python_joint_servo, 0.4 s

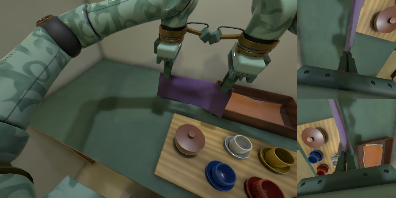R joints 115 24 -82 92 -127 125 115, 534 -89 209, 6 1 -100, 100 1 6, 6. L joints 112 25 -78 93 142 -130 26, 533 94 212, 7 0 -100, -100 0 -7, 2. Torso joints 215. Base. Head 22 47. Camera 196 30 447, 63 25 -73, 37 -93 0
right.servo_j([1.999, 0.423, -1.423, 1.608, -2.217, 2.187, 2.000])
right.gripper.move(0.006)
left.servo_j([1.959, 0.430, -1.359, 1.623, 2.475, -2.268, 0.455])
left.gripper.move(0.002)
torso.move(0.215)
base.move(0.000, 0.000, 0.000)
head.move(0.383, 0.822)

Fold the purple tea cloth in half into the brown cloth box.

right.servo_j([1.997, 0.431, -1.421, 1.613, -2.216, 2.185, 1.999])
right.gripper.move(0.005)
left.servo_j([1.961, 0.423, -1.361, 1.618, 2.475, -2.269, 0.457])
left.gripper.move(0.001)
base.move(0.000, -0.006, 0.000)
